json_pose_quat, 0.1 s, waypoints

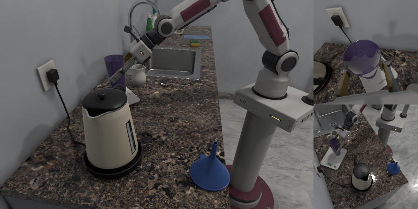R 728 -300 1054, 70 -30 -65, -39 -92 0, 72. Camera 1021 456 1412, -47 -70 -54, -83 56 -1
{"arm": {"position": [0.728, -0.300, 1.054], "rotation": [0.084, 0.890, -0.179, 0.412], "gripper": 0.072}}

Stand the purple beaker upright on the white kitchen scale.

{"arm": {"position": [0.735, -0.325, 1.028], "rotation": [0.082, 0.890, -0.171, 0.415], "gripper": 0.068}}
